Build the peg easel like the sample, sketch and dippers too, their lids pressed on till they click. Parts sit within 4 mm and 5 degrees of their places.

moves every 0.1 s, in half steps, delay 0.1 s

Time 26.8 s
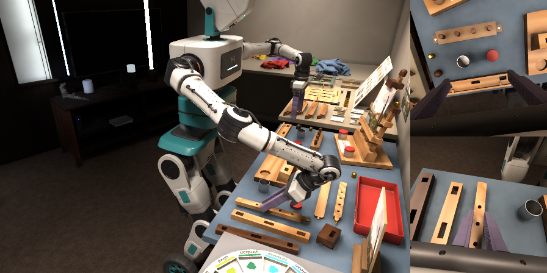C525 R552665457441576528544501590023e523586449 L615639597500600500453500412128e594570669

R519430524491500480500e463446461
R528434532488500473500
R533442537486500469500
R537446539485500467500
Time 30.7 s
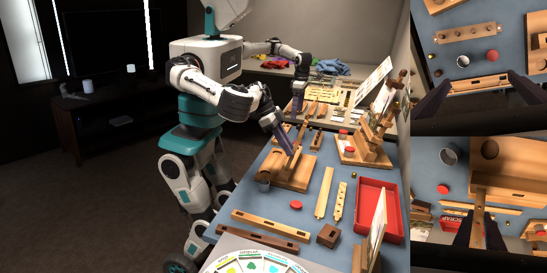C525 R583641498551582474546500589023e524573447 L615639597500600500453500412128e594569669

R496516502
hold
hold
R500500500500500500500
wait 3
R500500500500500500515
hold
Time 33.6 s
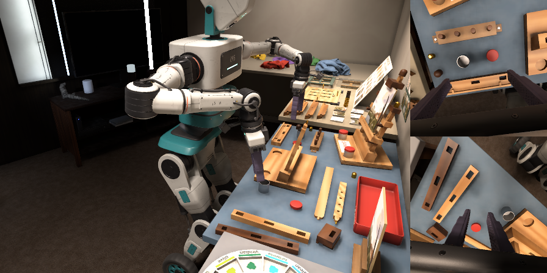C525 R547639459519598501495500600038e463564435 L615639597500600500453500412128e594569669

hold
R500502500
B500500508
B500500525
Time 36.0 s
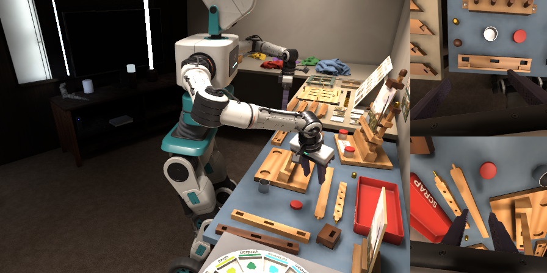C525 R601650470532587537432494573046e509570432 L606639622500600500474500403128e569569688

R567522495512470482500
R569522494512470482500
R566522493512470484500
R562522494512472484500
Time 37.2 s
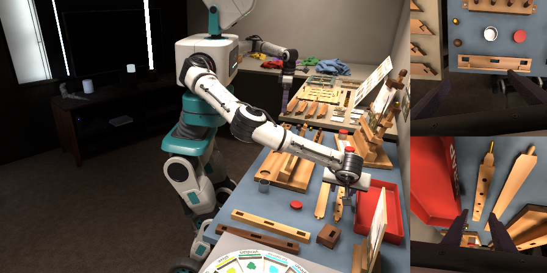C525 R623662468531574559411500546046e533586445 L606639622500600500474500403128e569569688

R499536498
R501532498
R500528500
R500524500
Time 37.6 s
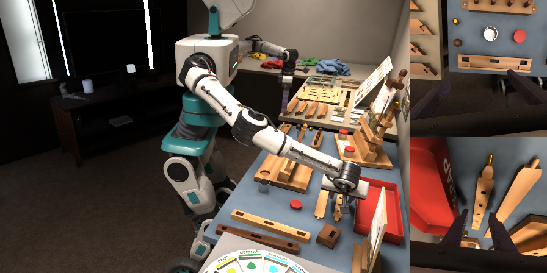C525 R623669468531575559412500547046e535590447 L606639622500600500474500403128e569569688

R499514498
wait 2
R500500500500500500460
R500500500500500500460
R500500500500500500460
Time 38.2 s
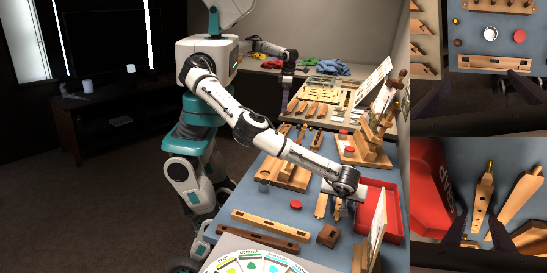C525 R623671468531575559412500547046e535591448 L606639622500600500474500403128e569569688

hold
R500500500500500500464
hold
R500496500
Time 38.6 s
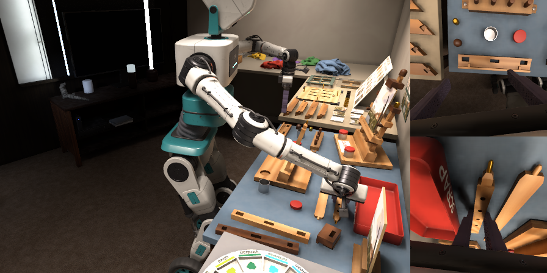C525 R623671468531575559412500547023e535591448 L606639622500600500474500403128e569569688

R501474502e494478487
R501446502498498499500
R494428508491492498500
R490422517487486497500
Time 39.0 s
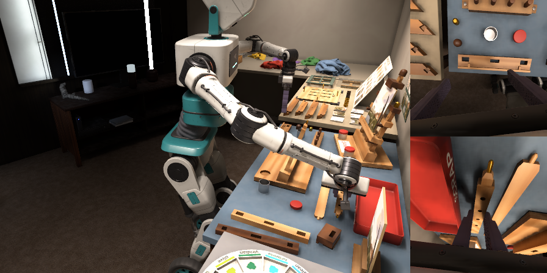C525 R622661468531576557411503545023e532584443 L606639622500600500474500403128e569569688

R488424524482480494500
R484430527477476492500
R483430529475476492500e486446485
R484430531475476492500e495448491
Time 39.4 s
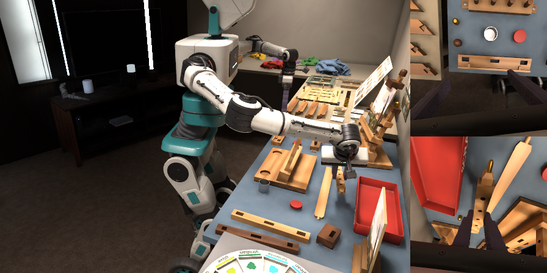C525 R619643475526585546405515526023e528573439 L606639622500600500474500403128e570568688

R485434531475474492500e497454495
R485438531475474492500
R486442533475476492500
R489446536475476492500
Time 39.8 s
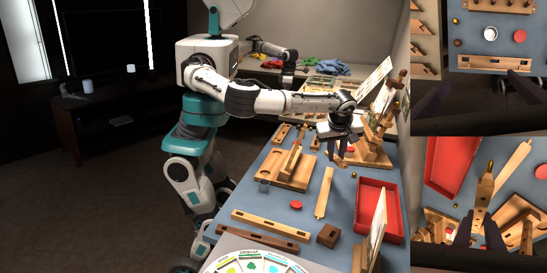C525 R616630482524591533403525503023e527564438 L606639622500600500474500403128e570569688

R490454540475476492500
R490460542475476492500
R493466543475476492500
R493470545475476492500
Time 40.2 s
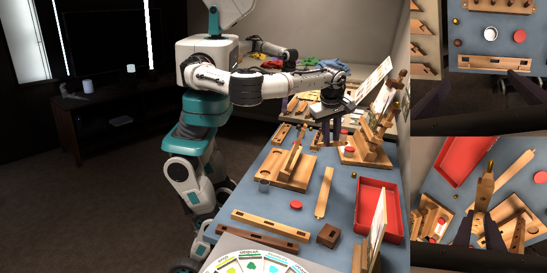C525 R614622490525595521406529483023e531557440 L606639622500600500474500403128e570569688

R494476549475476492500e531464525
R495482551475476492500
R497488552475476492500
R498492554475476492500
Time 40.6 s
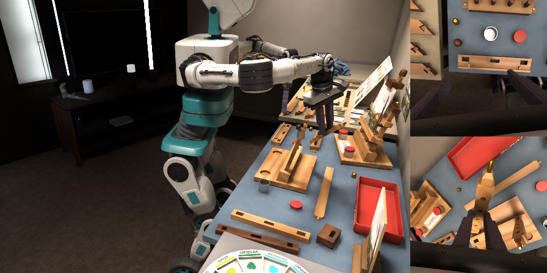C525 R613618502528596507413529460023e538550446 L606639622500600500474500403128e570569688

R498494554475476492500
R498494556475476492500
R498494556475476492500
R498494556475476492500
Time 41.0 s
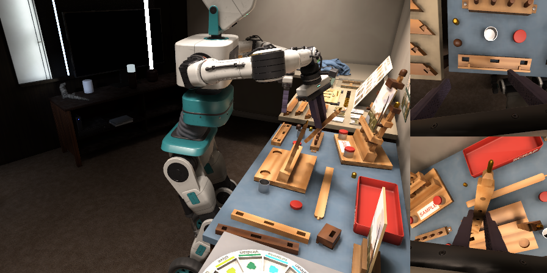C525 R613616514534594494424524439023e548546456 L606639622500600500474500403128e570569688

R498494556475476492500
R498494556475476492500e538470564
R498494556475476492500e535470569
R500494556475476490500e533480570
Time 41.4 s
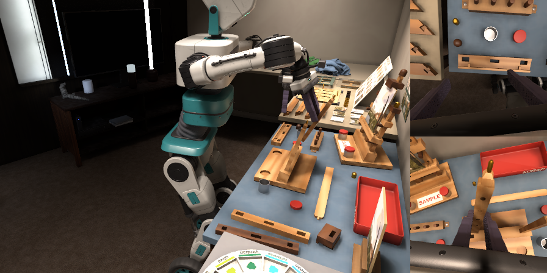C525 R612615527542589482438514423023e557540470 L606639622500600500474500403128e570569688

R501494558475476492500
R500494556475476492500
R497506542482482494500
R495516528489488497500
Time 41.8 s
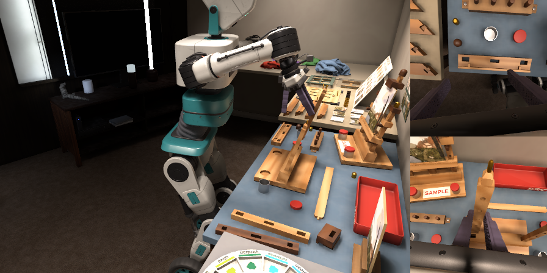C525 R612615539551582474453501412023e562537485 L606639623500600500474500403128e570569688

R497514513
hold
hold
R498500501500500500500
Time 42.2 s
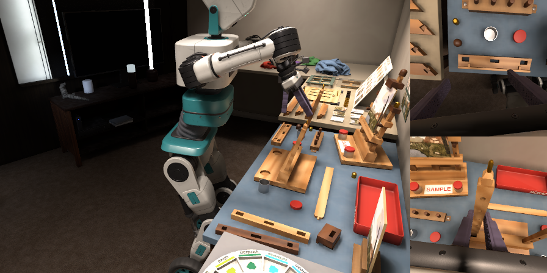C525 R612616540551582474455500411023e563538487 L606639622500600500474500403128e570569688

R499504502
R495522503
R491540506
R491542506
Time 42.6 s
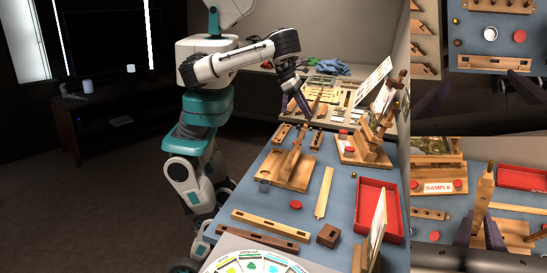C525 R611621541551582474455500411023e565540488 L606639622500600500474500403128e569569688

R491534505
R492526502
R494524502
R495530503
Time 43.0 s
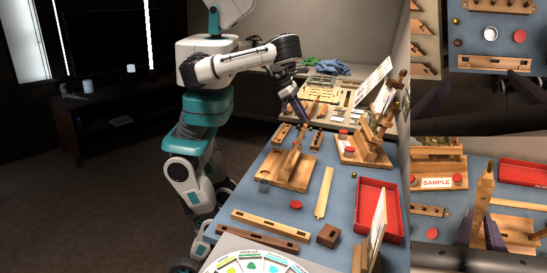C525 R609628541552582474455500411023e566544490 L606639622500600500474500403128e569569688

R491538505500500500500
R493536504
R495526503e505508509
R497514503
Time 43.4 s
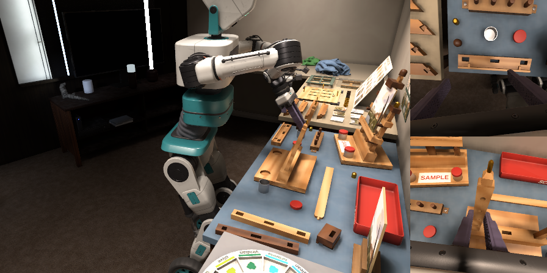C525 R608635542552582474455500411023e568548492 L606639622500600500474500403128e569569688

hold
hold
hold
R500500500500500500500
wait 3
R500500500500500500515
hold
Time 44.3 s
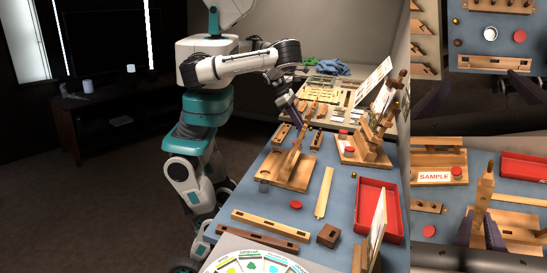C525 R608635542552581474455500411023e568548493 L606639622500600500474500403128e569569688

hold
hold
R497494503 L506496490499498496460
R484476509 L518484468498496486460
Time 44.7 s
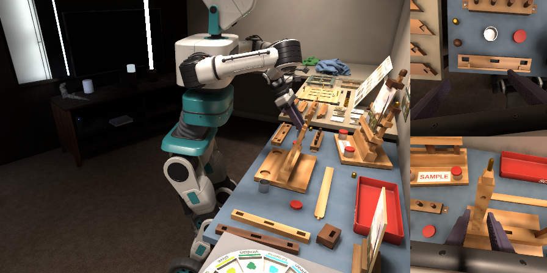C525 R607635542552581474455500411038e568547493 L607639622501600500475500403128e570569688

R471466508504500501462 L529470447498492476460
R462468498511504503500 L540462431496488470500
R457480487519506507500 L546464424495488466460
R456498475524508512500 L547476421497488466460
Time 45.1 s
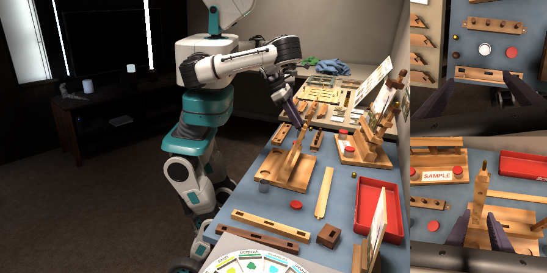C525 R601629543550584478453505412038e565544486 L614633610519598499482502402086e578568681

R456512466528510513500 L547490421497486464460
R455516464532512512500 L545510420495486464479
R453516465533510514500 L543530422495488464500
R455518464531510515500 L544548426497488466500
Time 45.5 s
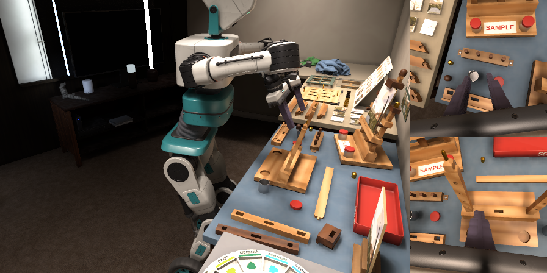C525 R590631536541591494446520418000e556548465 L624632592545589499493503400036e590573665

R455520462530510513500 L542560427497488466500
R455524464530510513500 L541568427495488466500
R455528464530512513500 L533568439496490470500
R455530464531510515500 L521562463497494482500
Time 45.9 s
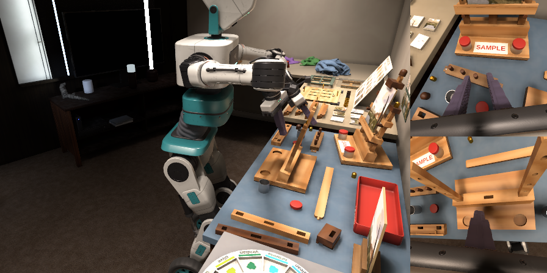C525 R580636528532594514437532429000e539557445 L633646576566575502502501400036e597585646

R455532464531510515500 L510548485498498492500
R455538464530510513500 L503526497499500496500
R455542464530510513500
R455544464530510513500
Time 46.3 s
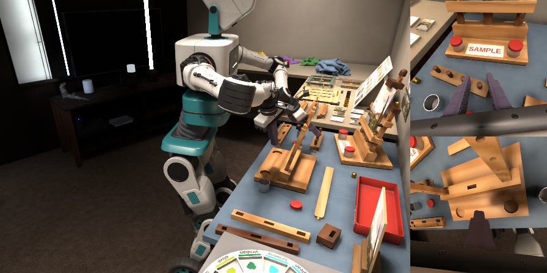C525 R570644520525591534428541444000e514565433 L635654572571571503504500400036e596590643

R456546466530510513500
R456546466531510515500
R460548465530510513500
R467550469525510510500
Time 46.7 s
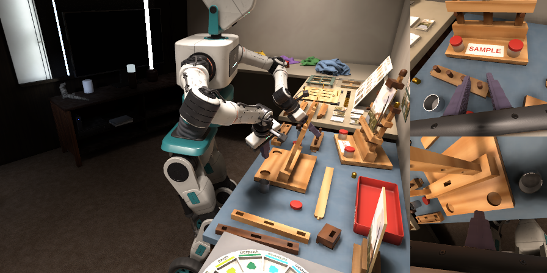C525 R561654512520582553420545460000e494569430 L635654572571571503504500400036e596589643

R475552478519506507500
R487548489
R495542497
R499530502e523504500
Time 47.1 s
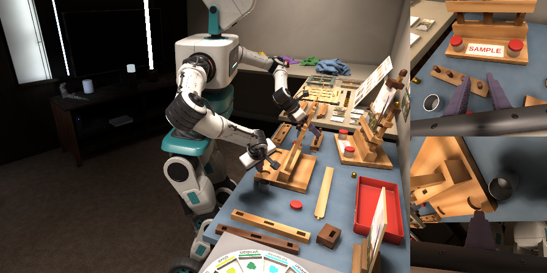C525 R556665508519577561416545469000e492572431 L635654572571571503504500400036e596589643

R500520500
hold
hold
hold
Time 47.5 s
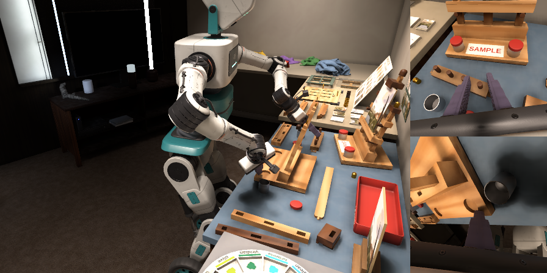C525 R556666508519576562417546469000e493572431 L635654573571571503504500400036e596589643

hold
hold
hold
L503500497
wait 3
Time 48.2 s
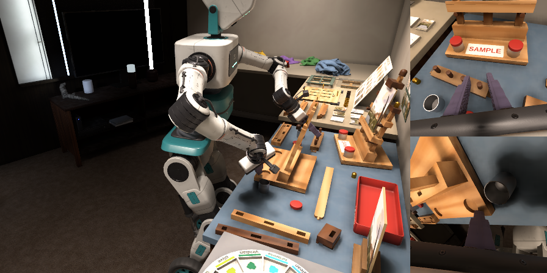C525 R556666508519576562417546469000e493572431 L635654572571571503504500400036e596589643

L502518499500498500500
L502532501
L501536502
L500532500
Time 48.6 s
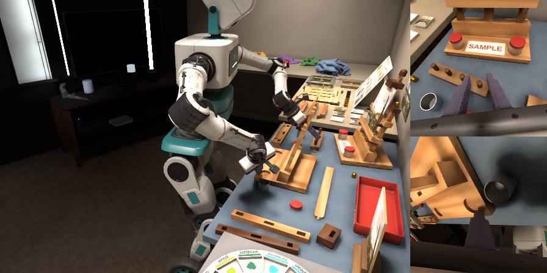C525 R556666508519576562417546469000e493572431 L635659573571570504505500400036e596592642

L499530498
L499524498501500502500
L500514500
L502506499
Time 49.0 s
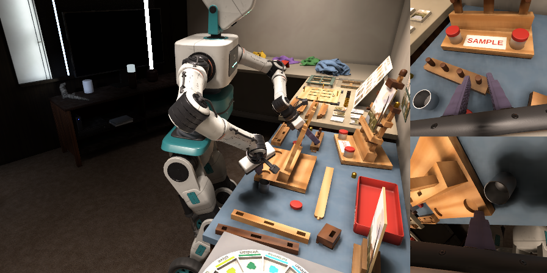C525 R556666508519576562417546469000e493572431 L635664573570571504505500400036e595594641

hold
L502500499500500500464
hold
hold
hold
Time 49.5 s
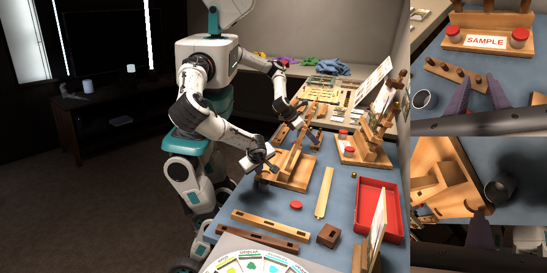C525 R556666508519576562417546469000e493572431 L635664573570571504505500400018e595594641

hold
hold
L502498499
L502476499
L500452500
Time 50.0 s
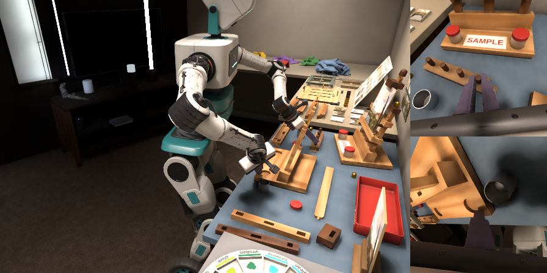C525 R556666508519576562417546469000e493572431 L635663573570571504505500400012e595593642

L493438504498496507500
L485438506493492514500
L476458513489488522500
L469480516486484526500
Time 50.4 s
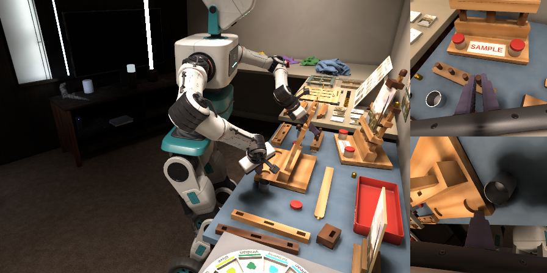C525 R556666508519576562417546469000e493572431 L633650574565576503509496401012e596587646

L467488517485482529500
L465488516485482529500
L464488514485482529500
L465490516485482529500
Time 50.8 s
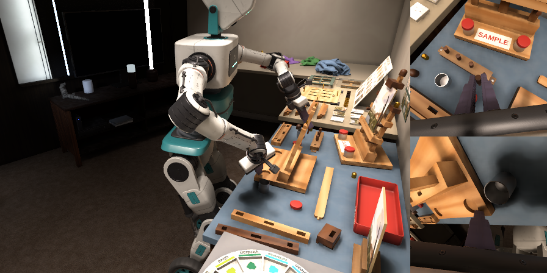C525 R556666508519576562417546469000e493572431 L625646578547588501524488404012e595585653

L465488516485482529500
L466488513485482531500
L466488511485482531500
L467488509483482529500
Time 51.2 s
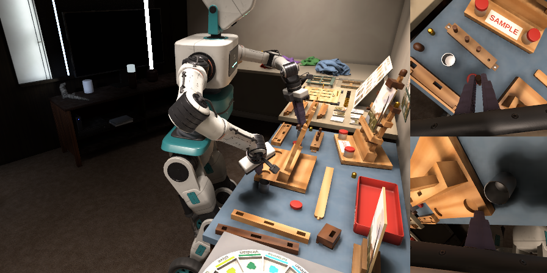C525 R556666508519576562417546469000e493572431 L617643581526596495541485410012e592583659

L466490505485482529500
L467492501485482529500
L470492496485480529500
L469492494485480529500
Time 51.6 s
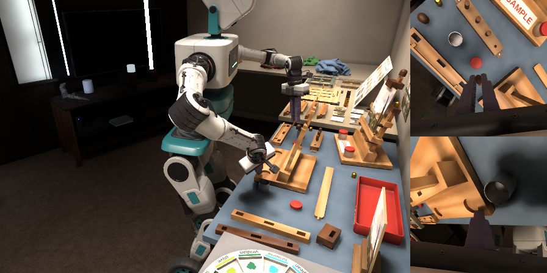C525 R556666508519576562417546469000e493572431 L609641582506599486556485419012e589583665

L470492489487480528500
L472494487487480528500
L473496482487480528500
L472496481487480528500
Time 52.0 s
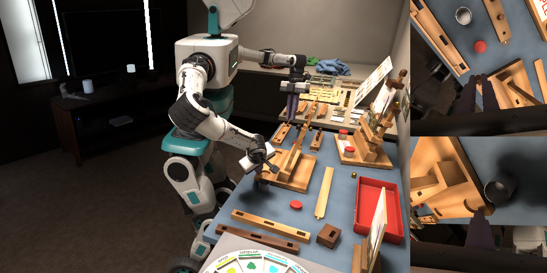C525 R556666508519576562417546469000e493572431 L602639580488596474571490430012e587585667

L475496476486478526500
L476498473486478526500
L477500469487478528500
L478500464487478528500
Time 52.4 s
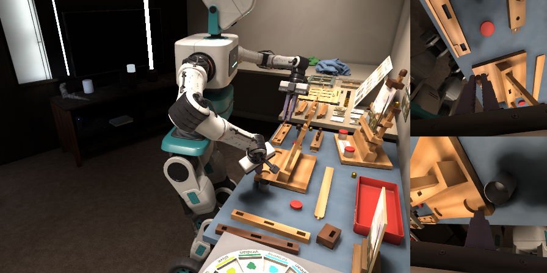C525 R556666508519576562417546469000e493572431 L596638574474589462583500444012e585588669

L478500463487478528500
L479502460488478526500
L480502458488478526500
L480502458489476528500e494516500
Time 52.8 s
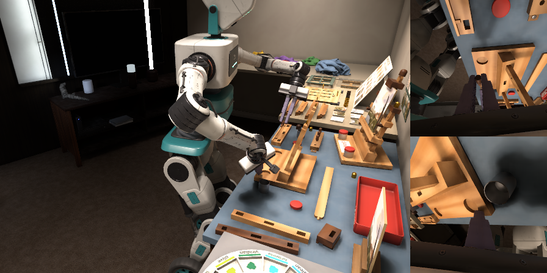C525 R556666508519576562417546469000e493572431 L591638566464578449590514458012e583593668

L482502457489476528500
L482502457486478526500
L482502457486478526500
L484500457489476528500
